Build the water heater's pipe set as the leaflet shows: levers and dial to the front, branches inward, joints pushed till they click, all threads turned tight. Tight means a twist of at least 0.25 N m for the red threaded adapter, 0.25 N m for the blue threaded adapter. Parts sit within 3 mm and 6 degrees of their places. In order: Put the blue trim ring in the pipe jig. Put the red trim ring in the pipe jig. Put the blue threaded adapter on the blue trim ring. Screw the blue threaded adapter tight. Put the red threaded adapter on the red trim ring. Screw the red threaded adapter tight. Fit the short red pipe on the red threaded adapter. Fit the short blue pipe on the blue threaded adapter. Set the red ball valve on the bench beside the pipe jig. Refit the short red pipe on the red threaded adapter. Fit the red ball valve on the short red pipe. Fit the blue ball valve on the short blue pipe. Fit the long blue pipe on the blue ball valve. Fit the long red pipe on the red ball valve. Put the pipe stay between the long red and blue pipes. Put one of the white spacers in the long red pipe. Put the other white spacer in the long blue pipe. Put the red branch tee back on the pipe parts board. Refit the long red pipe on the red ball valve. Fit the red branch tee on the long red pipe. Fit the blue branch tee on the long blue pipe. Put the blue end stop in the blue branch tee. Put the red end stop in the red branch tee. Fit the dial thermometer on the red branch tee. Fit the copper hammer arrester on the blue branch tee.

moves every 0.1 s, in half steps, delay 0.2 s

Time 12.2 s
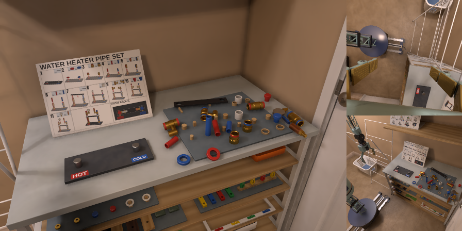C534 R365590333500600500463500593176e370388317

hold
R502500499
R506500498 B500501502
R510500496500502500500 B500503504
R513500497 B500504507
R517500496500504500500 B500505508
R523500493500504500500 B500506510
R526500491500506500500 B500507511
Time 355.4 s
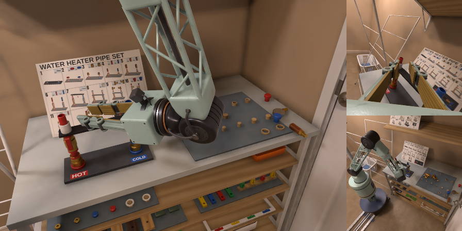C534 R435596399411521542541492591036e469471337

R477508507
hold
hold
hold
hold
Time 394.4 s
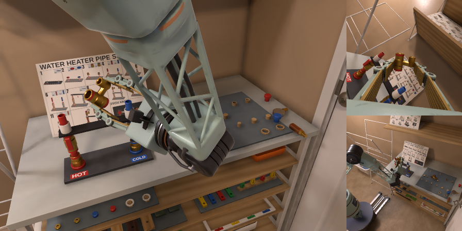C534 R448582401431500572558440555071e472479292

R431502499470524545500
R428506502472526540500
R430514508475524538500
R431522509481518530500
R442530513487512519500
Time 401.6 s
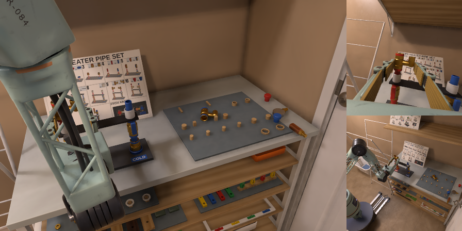C534 R420599403454494588588500547071e453487311

hold
R500498500500496500500
R501500502500494500500
R501506502499496498500
R500508500498498494500
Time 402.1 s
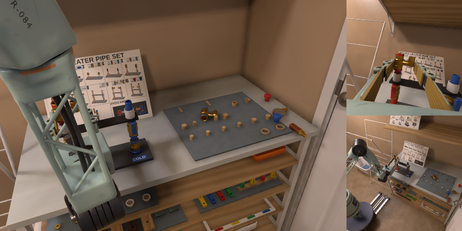C534 R420599403452494587587500549071e454487311

R500512500496500493500
R502514499495500491500
R502516499
hold
hold
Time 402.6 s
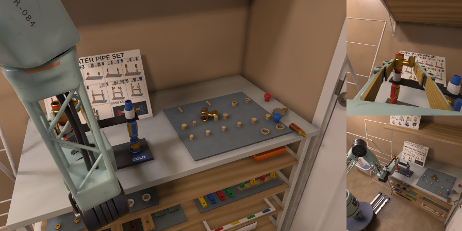C534 R420599403451496587587499549071e454487310

hold
hold
R501506502500500497500
R501502502503500503500
R501498502504500505500
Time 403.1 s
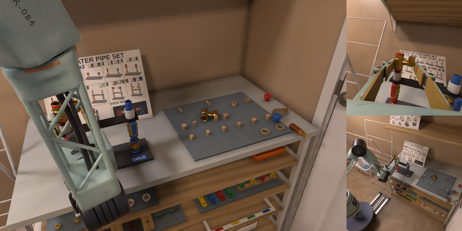C534 R420599403450496587587500550071e454487310

R500496500503502503500
R500494500501502502500
hold
hold
R500496500501502502514
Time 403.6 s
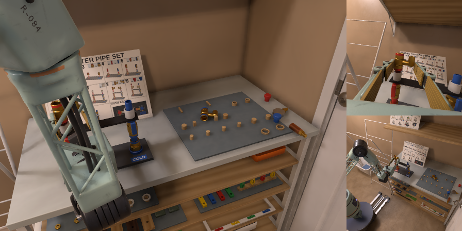C534 R420599403450494586587501550071e455488311

hold
hold
R500500500
hold
hold
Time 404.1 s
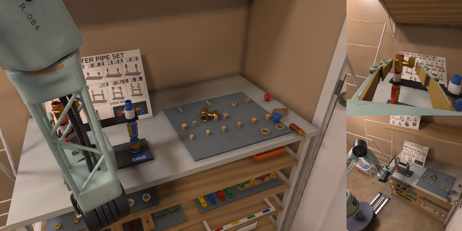C534 R421599403451493587587501549085e455488311

R503502492
R511502480
R524504469502500499500
R535504467502498499500
R553508473502490493495
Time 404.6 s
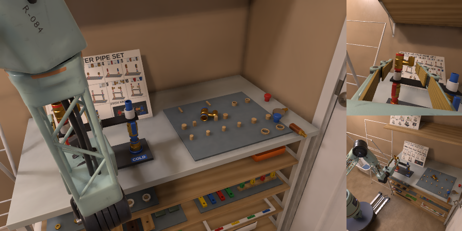C534 R423599399451493587587501549085e457488310

R577510482504480483500
R595512487505468475500
R600512490505460466500
R603514493507456459500
R605516496507454457500
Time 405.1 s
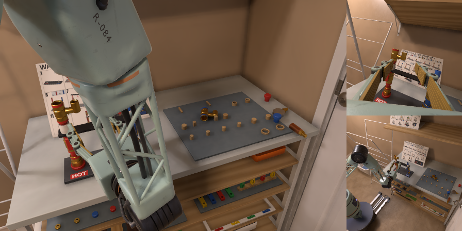C534 R442601394435499576575485565080e478490300

R605516499506454458500
R603516501507456457500
R602516502507458457500
R600516503509458458500
R600516506509458458500
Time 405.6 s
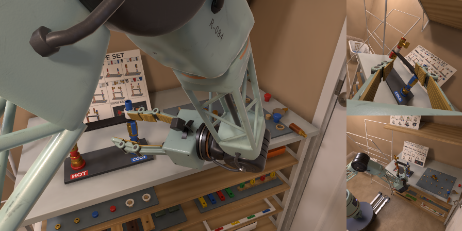C534 R470606393413525543530458586080e493498296

R600518506509458458500
R600518506510458460500
R599518507510456460500
R597520509510456460500
R597520509509456458500
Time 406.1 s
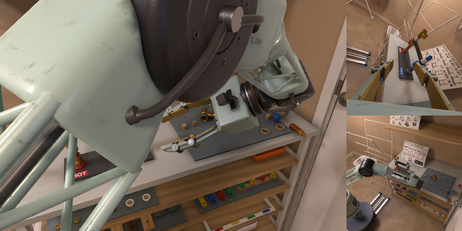C534 R498610394417556510477450584080e499513304

R597522509509456458500
R594522508507454459500
R596524510507454459500
R597528511509454458500
R596526510509452458500
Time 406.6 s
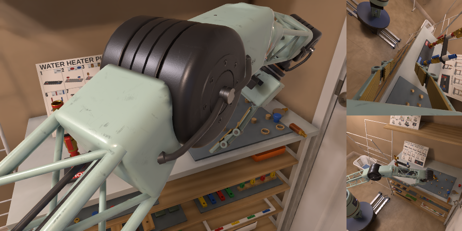C534 R526615396444582487430462561080e501534314

R594528511507452457500
R595532513507454457500
R595532513506458458500
R588534514506466464500
R570536514505476475500
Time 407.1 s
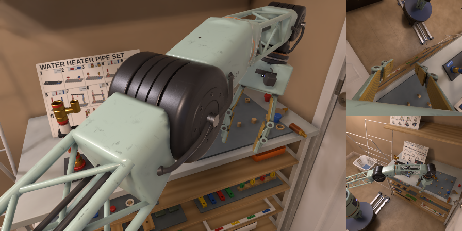C534 R552622398483596479404488525080e498542320

R549534511503486485500
R525532508
R505524506
R497512505502498496500
hold
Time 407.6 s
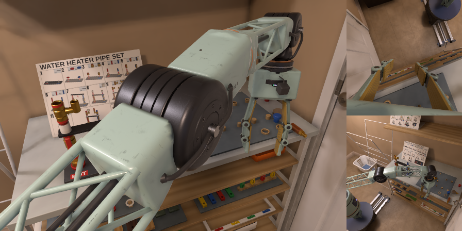C534 R565630399496598479401499514080e499547321

hold
hold
hold
hold
hold
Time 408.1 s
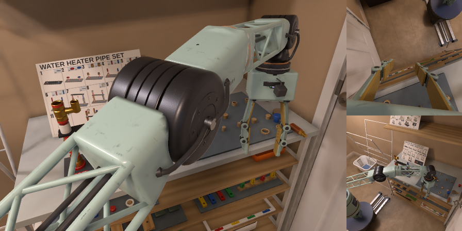C534 R564630400497598480401500514080e498544321

R498500501
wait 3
B502501500
B507506500
B514514500
B523522500
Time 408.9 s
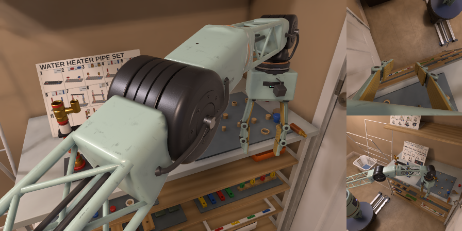C534 R564630401497598480401500514080e497543322

B531528500
B536534500
B541540500
B546544500
B549546500
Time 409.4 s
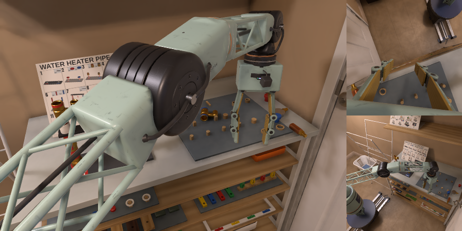C534 R557630419497598480401500514080e489543343

B550547500
B550548500
B550547499
B548545500
B543541500
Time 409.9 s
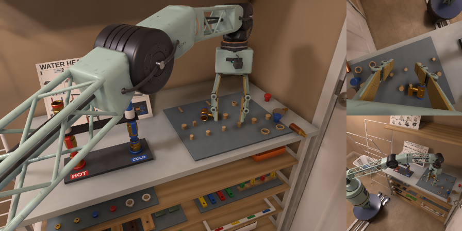C534 R544630452497598480401500514080e477543377

B538536500
B532530500
B525524500
B517517500
B509509500
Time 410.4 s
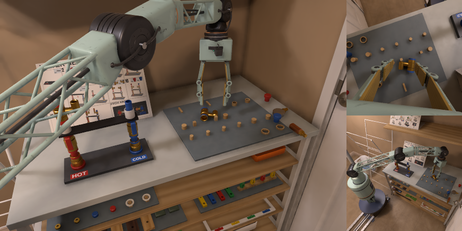C534 R535631479497598480401500514080e468544401

hold
hold
hold
hold
hold
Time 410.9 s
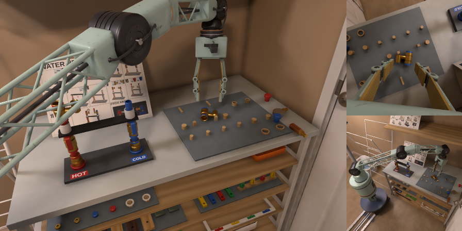C534 R533630483497598480401500514080e467544404

R500496500503500500500
R503492500507500499508
R504498499514500498500
R503508500521500497500
R503516500523500496500
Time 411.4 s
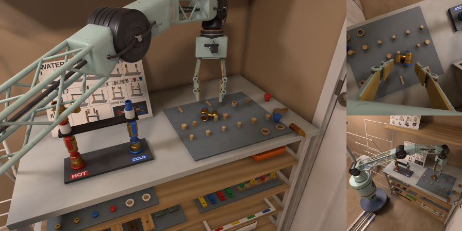C534 R534630483498598483401500514080e466536402

R501514502523500496500
R503514500517500498500
R500512497511500498500
R502508499
hold
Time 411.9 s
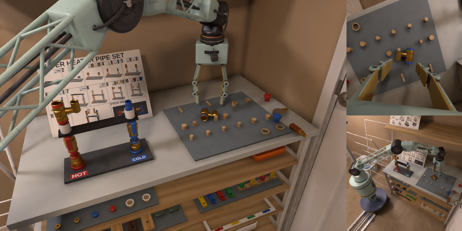C534 R534634483500600499401500514088e465519394

R501500502
hold
hold
hold
R502500499
hold
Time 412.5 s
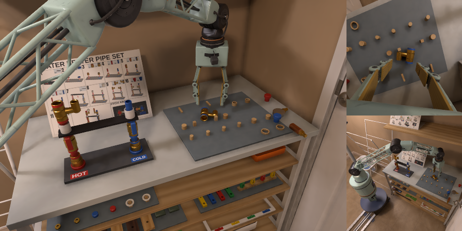C534 R534635483500600500401500514088e465518393

R502500499
hold
hold
R500512500
R499526498501500502500
R499536498
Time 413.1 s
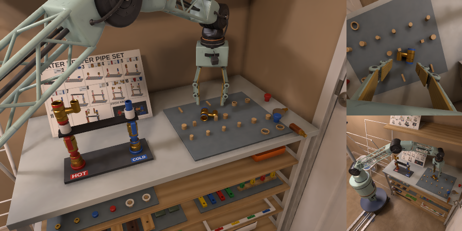C534 R534635483500600500401500514088e465519393

R499536498502502499500
R498532501
R498526501
R500518500
R500514500
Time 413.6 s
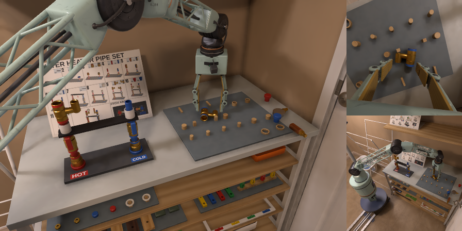C534 R534644483500600500401500514088e466521394

R500508500
hold
hold
R500498500500500500473
R500500500
hold
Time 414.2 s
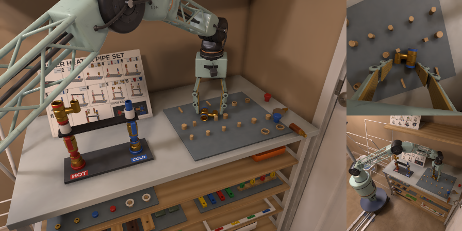C534 R534646483500600501401500514088e466522394

hold
hold
hold
hold
hold
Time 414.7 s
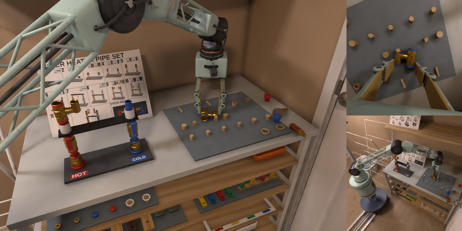C534 R534646483500600500401500514072e466522394

R500482500
R499462498501498502500
R495432494507494505500
R489414491515490508500
R480400483527484513500
R471398475535478520500
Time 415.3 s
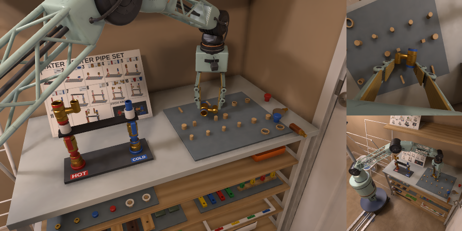C534 R533635482498600506401498510072e465513389

R463402466542474524500
R455406460543474526500
R447410454543472526500
R441416450542470527500
R439422447542470527500
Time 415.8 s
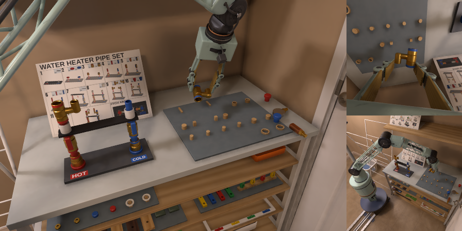C534 R522611473478590539403483485072e464486365

R436426444543470529500
R433430441545468527500
R431436441543468526500
R429440440543468526500
R427442436543468526500
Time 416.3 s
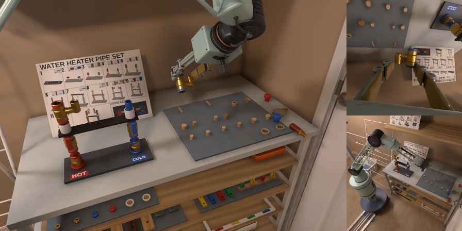C534 R504592459451563561414478454072e467475347

R427448436543466526500
R423454435543466526500
R421460433545466527500
R421464433545466527500
R425472435539468524500
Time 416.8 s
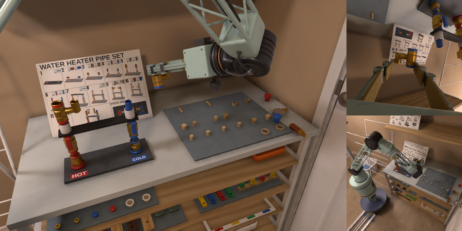C534 R484580442427527563432487427072e473477341

R429482437533472519500
R441498447523480514500
R456510461515486508500
R476518478
R488520489
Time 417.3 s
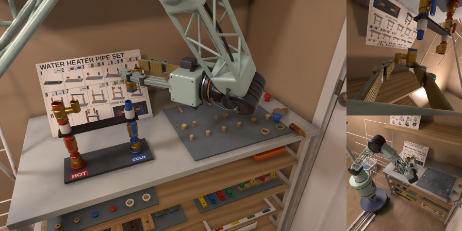C534 R467577428415500553447500415072e478483344

R497514497500496500500
hold
R500500500
hold
R500502500
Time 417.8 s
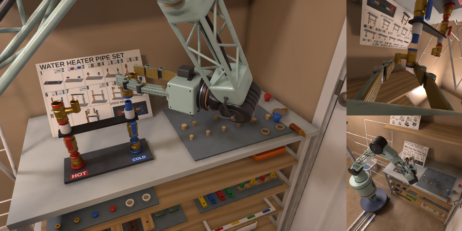C534 R466579427414500551449500414072e479485345

R500510500
R499518498
R499518498500500503500
R500514500
R500512500
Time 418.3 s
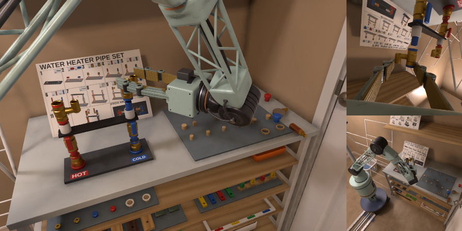C534 R466582427414499551449500414072e481487346

R500508500
R500506500
R500506500
R500504500
R500502500
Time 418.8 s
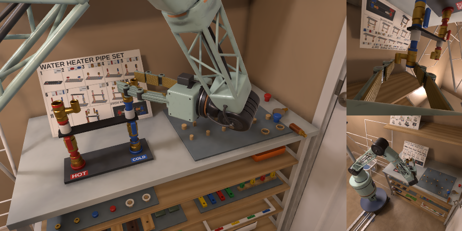C534 R466585427414499551449499414072e482489347

hold
hold
R500506500
R500512500
R500514500
R499510498
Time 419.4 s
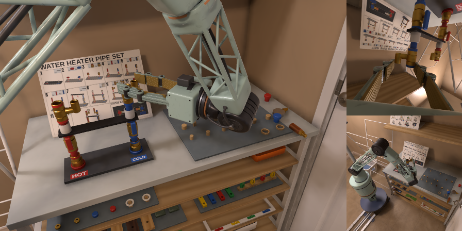C534 R466587427414500551449500414072e483490347

R499506498
R500502500
hold
hold
R500500500
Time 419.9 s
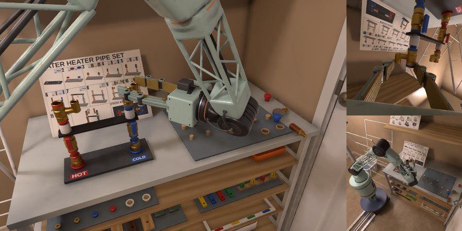C534 R466589427414499551449499414072e484491348

hold
R500500500500500500512
hold
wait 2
R502500499
R513500491
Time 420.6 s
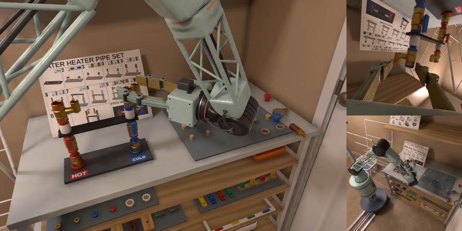C534 R466589427414499551449499414084e484491348

R528500484
R533500480496504498500
R525498483492510499500
R516492481486518499500
R510490484482522497500
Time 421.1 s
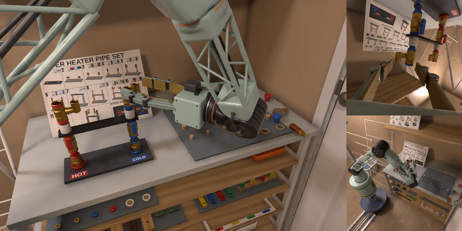C534 R471588423416501554446497416084e485490343

R501484486478526496500
R498486489475528495500
R492484488475530495500
R491484492475530495500
R488484492474528494500
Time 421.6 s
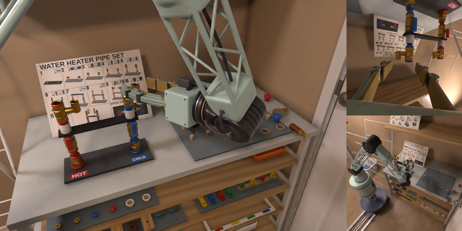C534 R472585420431514571428483433084e475473330

R489486494474528494500
R486486493474528494500
R486488493472528495500
R485486495472528495500
R486486496475530495500
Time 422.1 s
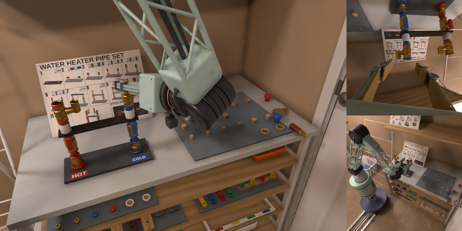C534 R469582418452532582413473459084e454454320

R483488496475530495500
R483488496472530495500
R483488496472530495500
R482488497472530495500
R482492497474530494500
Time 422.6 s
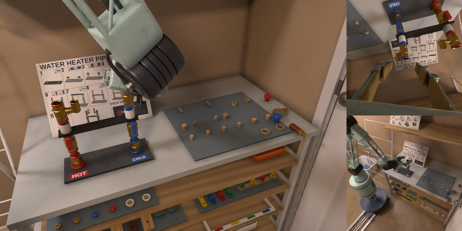C534 R464579417475551582405470491084e427440310

R480490499475530495464
R482492497473530497500
R482494497473528497500
R482496500475526495500
R483498502478526496500
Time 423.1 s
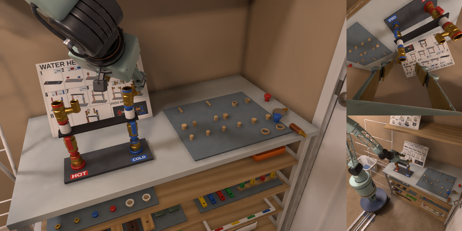C534 R460577416497569572406473522070e402432302

R486500502480522496500
R490500501485518497500
R493504504489514499500
R491504502489512499500
R493506501489512499500
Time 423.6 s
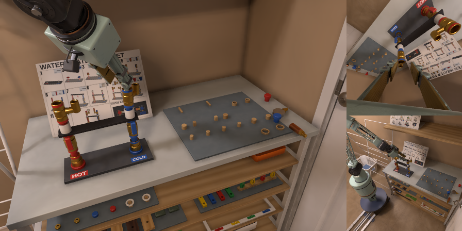C534 R456577417511580559412480543048e392430298

R494506502489512499500
R497508503490512498500
R498508504490512498500
R497508503492512499500
R497506503492512499500
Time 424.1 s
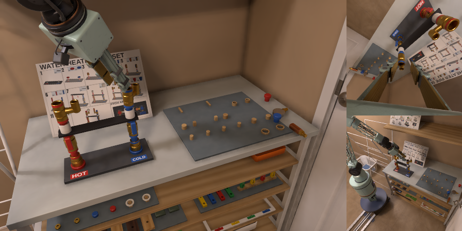C534 R455579418519585550417486554048e390430300

R497508503489512499500
R500510503489514499500
R501512502489516499500
R501512502487516498500
R504516505486516499500
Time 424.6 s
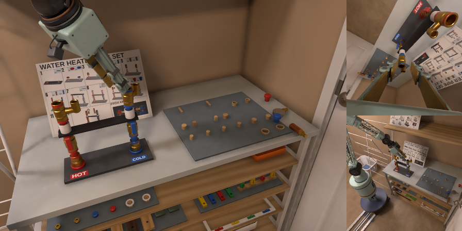C534 R455581418524589540424492565048e390431305

R505518506486516499500
R507522508490512498500
R505520506495508497500
R505512503
hold
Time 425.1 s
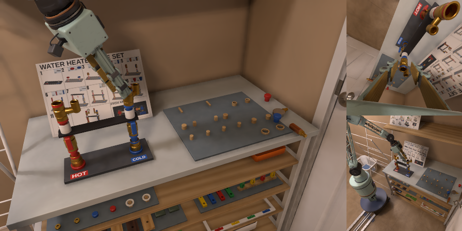C534 R456585420530591528432500573048e393433314

hold
hold
R503512503498500504500
R507524508497500508500
R510534512495502510500
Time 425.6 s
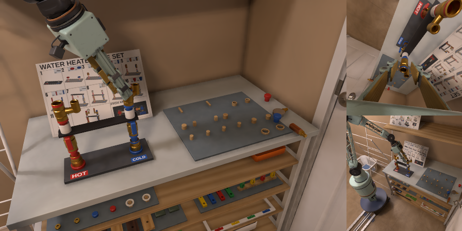C534 R456587420529592527432500574048e393434315

R509534511
R511528509497500503500
R508522506
R505518506
R503514503
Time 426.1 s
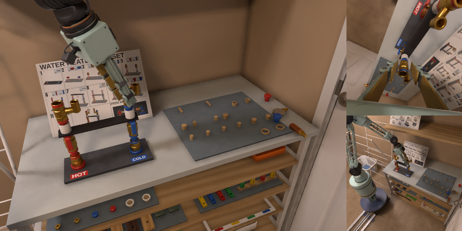C534 R459595423525594524433499574048e399437324

hold
hold
R500500500
R500500500500500500473
hold
R500500500
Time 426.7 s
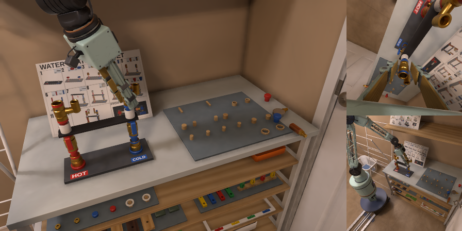C534 R459596423525594524433499574048e400437325

hold
hold
hold
hold
hold
